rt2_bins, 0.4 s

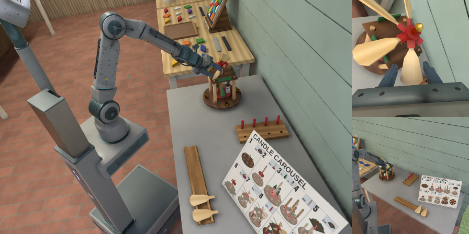R 588 -275 244, 60 -38 -71, 26 -74 62, 58. Base. Camera -387 -927 1027, 51 53 -67, 62 -77 -14

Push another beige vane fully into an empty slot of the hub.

0 108 132 140 130 129 124 122 128 128 128
